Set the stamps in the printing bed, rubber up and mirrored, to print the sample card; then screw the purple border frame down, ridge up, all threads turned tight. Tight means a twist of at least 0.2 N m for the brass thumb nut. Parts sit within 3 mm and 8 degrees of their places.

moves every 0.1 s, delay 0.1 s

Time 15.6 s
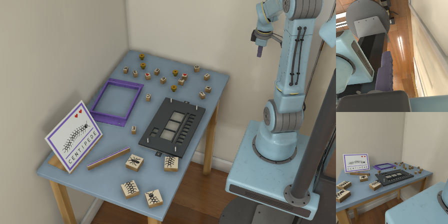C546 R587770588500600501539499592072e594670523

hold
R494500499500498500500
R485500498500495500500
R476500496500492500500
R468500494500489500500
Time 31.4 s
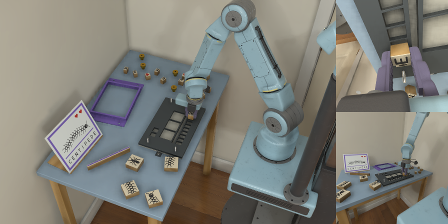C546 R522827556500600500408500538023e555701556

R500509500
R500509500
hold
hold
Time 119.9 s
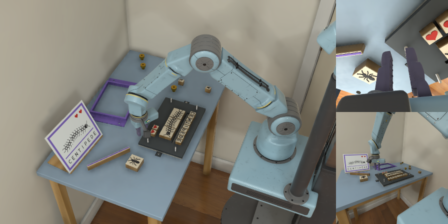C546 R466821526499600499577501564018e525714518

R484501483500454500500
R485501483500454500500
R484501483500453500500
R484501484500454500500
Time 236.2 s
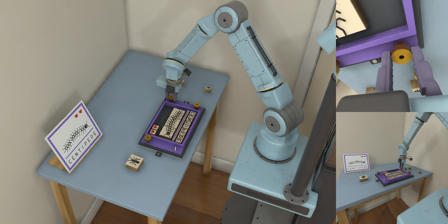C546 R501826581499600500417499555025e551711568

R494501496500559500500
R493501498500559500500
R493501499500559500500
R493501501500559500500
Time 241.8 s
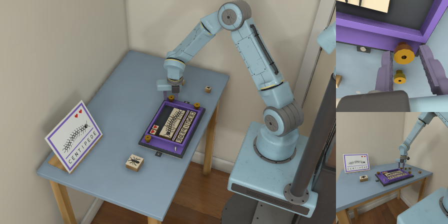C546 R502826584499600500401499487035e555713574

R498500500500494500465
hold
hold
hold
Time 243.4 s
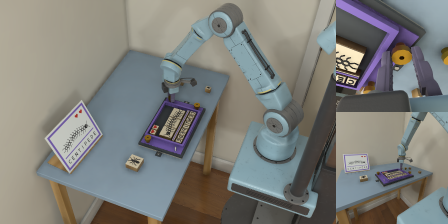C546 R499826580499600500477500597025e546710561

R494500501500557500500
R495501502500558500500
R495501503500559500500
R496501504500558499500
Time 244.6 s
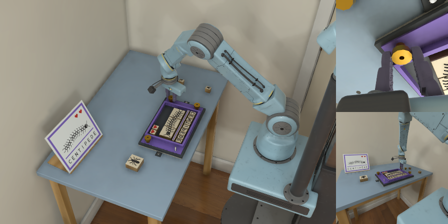C546 R496826585499600500568500427025e527716538

R505500502500558500500
R506500501500557500500
R505500500501552501500
R503500500501532500500
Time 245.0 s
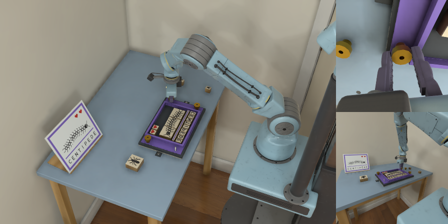C546 R499826586499600500490499401025e521721530

R500500500500511500500
hold
hold
R499500500500499500510
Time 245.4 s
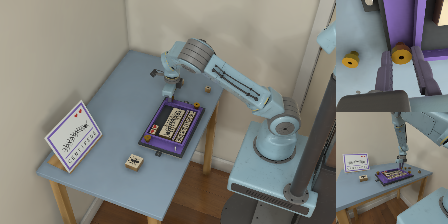C546 R499827586499600500471500404025e519723527

hold
hold
R500500500
R500500500500498500500
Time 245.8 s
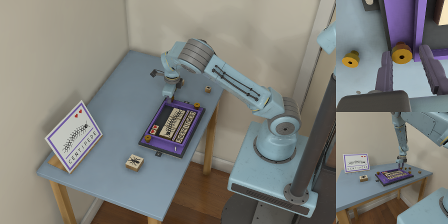C546 R499826586499600500471500404035e519723527

R500500502500494500500
R499500504500486500500
R497500503500471500500
R495500501500459500500
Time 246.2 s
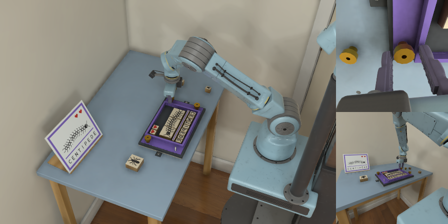C546 R499826587499600500487500401035e520722529

R494500499500451500500
R493500498500447500500
R493500496500446500500
R494500495500446500500
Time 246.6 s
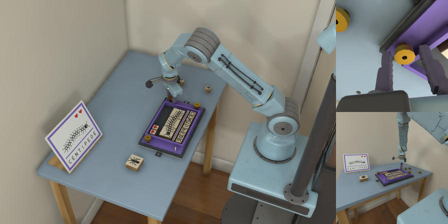C546 R496826586499600500557501418035e524718535

R495500493500445499500
R497500493500446499500
R498500492500446500500
R500500492499445500500
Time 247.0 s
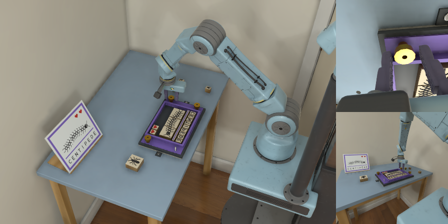C546 R494826584499600500599501486035e529715542

R501500492500445500500
R503500493500446500500
R505500493500446500500
R506500495500446500500
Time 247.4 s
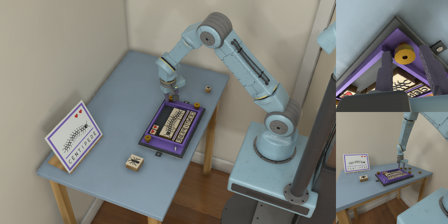C546 R495826580499600500578501563035e535712548

R507500496500446500500
R507500497500446500500
R508499499500446500500
R508500500500446500500
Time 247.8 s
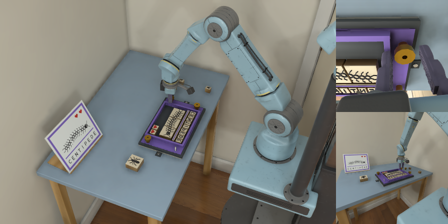C546 R498826579499600500508500600035e541711555

R508500502500446500500
R507500503500446500500
R506500505500446500500
R505500506500446500500
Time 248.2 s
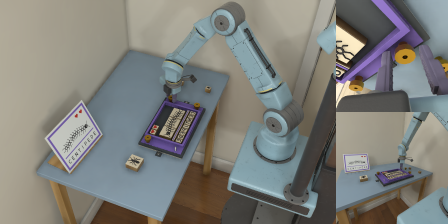C546 R501826580499600500432499574035e548710563

R504500507500447500500
R502500507500447500500
R500500507500453500500
R498500505499461500500
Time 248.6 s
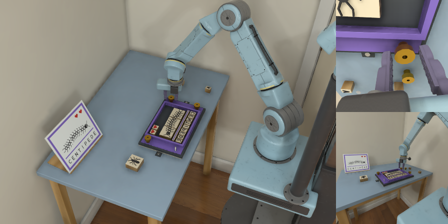C546 R502826583499600501400499504035e554712572

R498500503499478500500
R497500501500494500465
hold
R499500499500500500500
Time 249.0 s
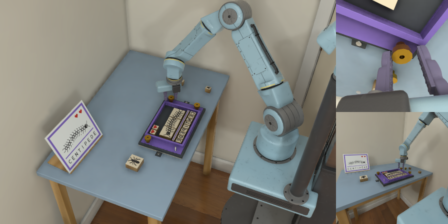C546 R501826584499600500403499477028e556715576

hold
R500500499500505500500
R500501497500525500500
R500501495500546500500
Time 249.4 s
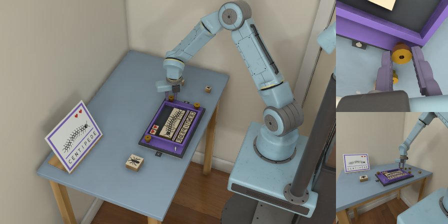C546 R501826584499600500401499484025e556714575

R499501494500556500500
R497501494500558500500
R496501495500558500500
R495501495500559500500
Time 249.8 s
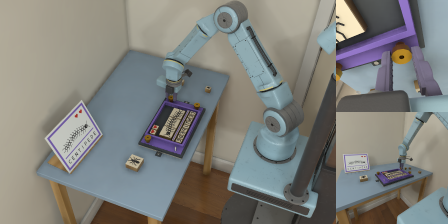C546 R501826581499600500421499561025e551712568

R494501497500558500500
R494501498500558499500
R494501500500558499500
R494501501500558500500
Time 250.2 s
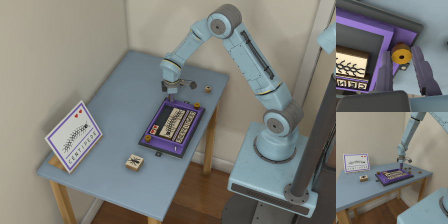C546 R498826580499600500497500600025e544710559

R494501502500558500500
R495501503500558500500
R496501505500559500500
R497501505500558500500
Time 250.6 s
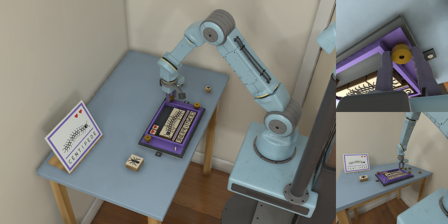C546 R496826581499600500575501567025e538711551

R499501506500558500500
R501501506500557500500
R503501506500558500500
R504501505500558500500
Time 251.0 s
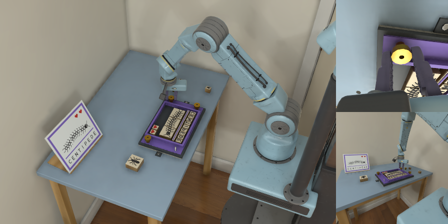C546 R495826584499600500599501486025e532714544

R505501504500558500500
R506501502500558500500
R507501501500559500500
R506501500499554500500
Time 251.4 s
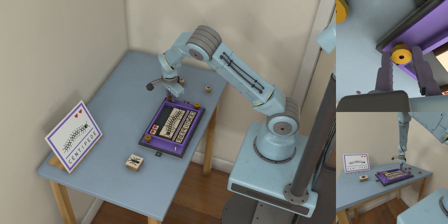C546 R497826586499600501552501415025e526717536

R504501499499534500500
hold
R502501497
hold
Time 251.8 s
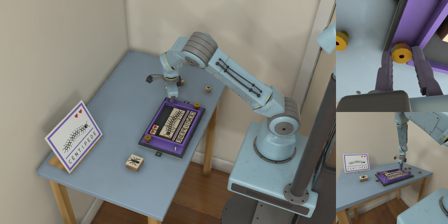C546 R497826586499600500514501401026e522720532

R502501497500501499510
R502501497500500499509
R502501497499500500500
hold
R502499497499499499500
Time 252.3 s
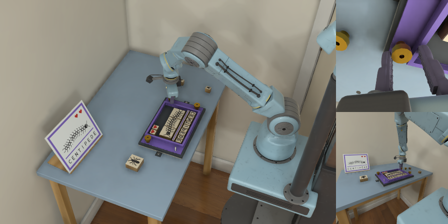C546 R498826586499600501514501401035e522720531

R501491500499497499500
R501483502499492499500
R501485506500477500500
R502494509500462500500
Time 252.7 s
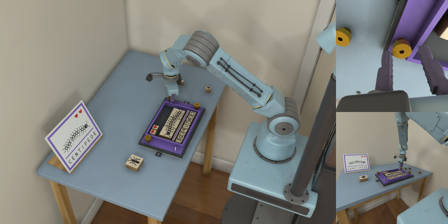C546 R498823587499600500519500402035e524718531

R502499510500454499500
R501500509500452499500
R501501509500453500500
R502501509500454500500
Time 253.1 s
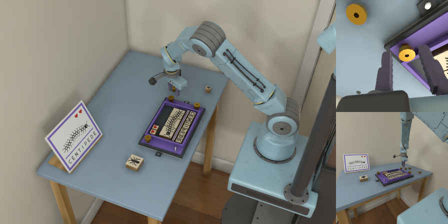C546 R498821590499600500573501432035e529714540

R502501509500453500500
R501501509500453500500
R501500509500453500500
R501500508500454500500
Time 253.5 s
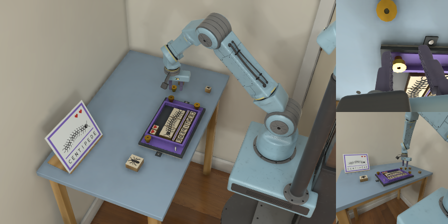C546 R499821595499600500600501496035e535713549

R501501509500453499500
R502501509500453500500
R502501509500454500500
R502502509500456500500
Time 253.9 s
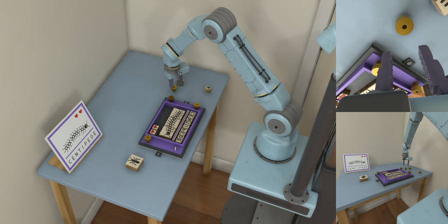C546 R500822598499600500579501562035e541713558

R501507506500465500500
R500510504500476500500
R500508502500488500500
R500503501500496500500
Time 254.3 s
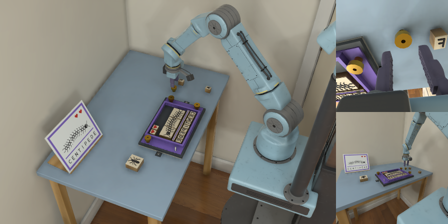C546 R500824601499600500537500593035e544715565

hold
hold
R501506500500492500500
R502512501500485500500
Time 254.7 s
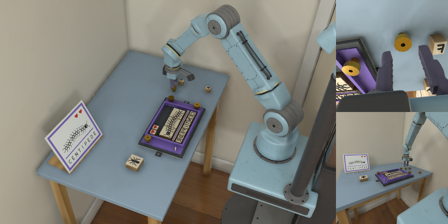C546 R500825602499600500533500594035e544715565

R502515502500488500500
R501514502500495500465
R501508501
R500503501
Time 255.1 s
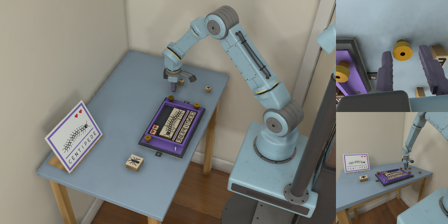C546 R501830602499600500518500598033e544718569

R500500500
hold
hold
R500498500
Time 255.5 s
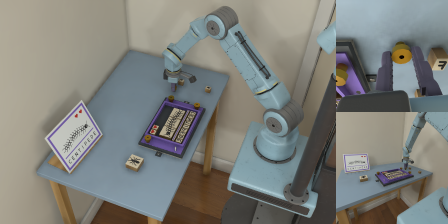C546 R501831602499600500519500598025e543719569

R500487500
R500474498500498500500
R501466485500487500500
R501468469500473500500
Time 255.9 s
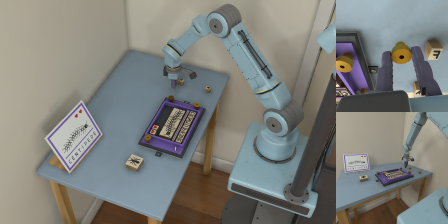C546 R501824601499600500515500599025e545715567

R502480454500462500500
R502492445500454500500
R503499442499450500500
R503500443499450500500
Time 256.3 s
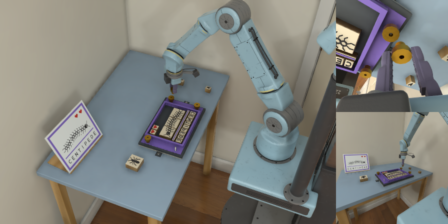C546 R502816581499600501457499590025e551705559

R504500442500450500500
R503500441500451500500
R503500443500452500500
R503500443500451500500
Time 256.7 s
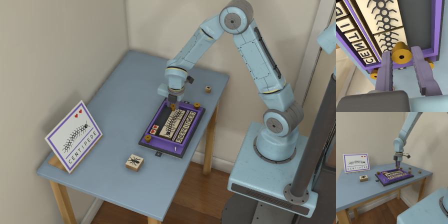C546 R503817556499600500407499537025e553701552

R503500441500450500500
R503500442499450500500
R503500444499452499500
R502501447500455499500
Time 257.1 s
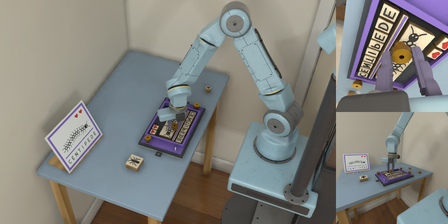C546 R505817531499600500407499463025e551699546

R501505460500466500500
R501510476499479500500
R501508489499490500500
hold
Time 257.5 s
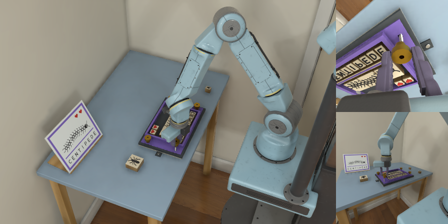C546 R505819516499600500432499426025e546701541

hold
hold
R498501501
R497502502
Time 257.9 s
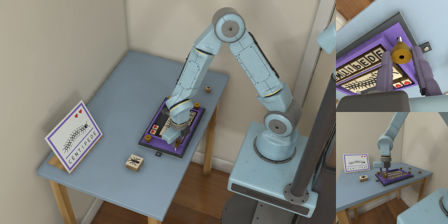C546 R505819516499600500433499426025e545701541

R498503502
R500503501
R500503500
R500504499
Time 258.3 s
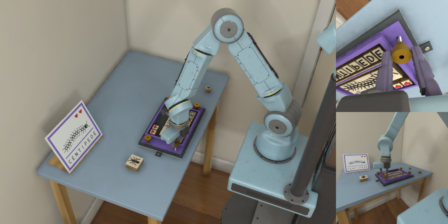C546 R504821516499600500433499426025e544702541

R500504500
R500504500
hold
hold
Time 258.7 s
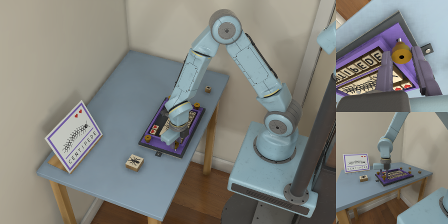C546 R504823516499600500433499426025e542703541

hold
R500506500
R500511500500504500500
R501508498500523500500
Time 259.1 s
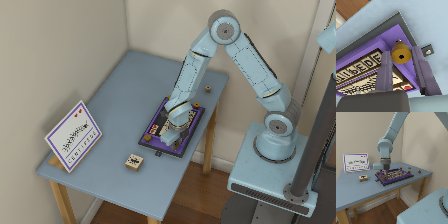C546 R504824516499600500432499427025e541704540

R502502496500544501500
R501501495501554500500
R500501494500557500500
R499501494500558500500
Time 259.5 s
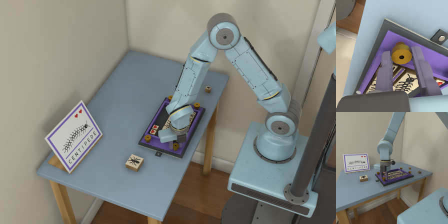C546 R505825514499600500402499482025e540703534

R498501494500559500500
R496501495501560500500
R495501496501558500500
R494501497500558501500
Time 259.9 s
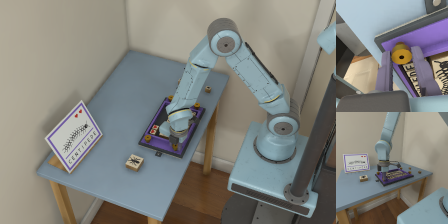C546 R505825512500600500423500564025e540701523

R493501498500559501500
R492501499500559500500
R492501501500559500500
R492501502501559501500
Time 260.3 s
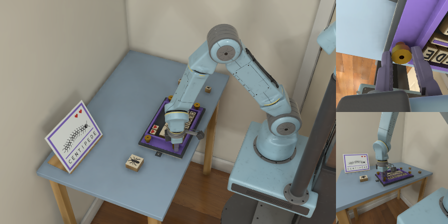C546 R502825510499600500499500600025e539701515

R493501504501560501500
R494501505500558501500
R494501506500558500500
R496501507500558500500
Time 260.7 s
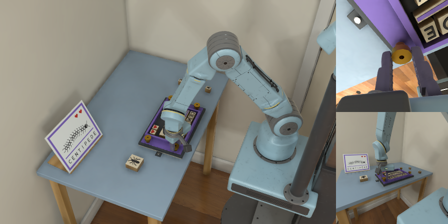C546 R500826511499600500577501564025e538702507

R497500508500558501500
R499500508500558501500
R500500508500558501500
R501500508500559501500
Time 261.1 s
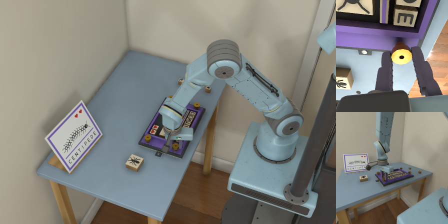C546 R499826514499600500599500483025e537704499

R503500507501558501500
R504500506501558500500
R504500505500556501500
R503500503500536501500
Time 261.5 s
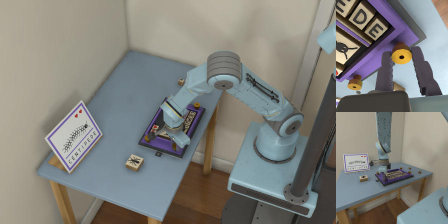C546 R501826516500600500550500414025e537707490

R500500502501514500500
hold
hold
R499500502500500501510
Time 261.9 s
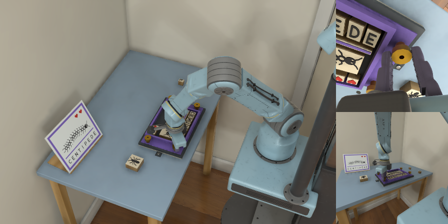C546 R501826516500600500530500405025e537708485

hold
hold
R500500499
hold
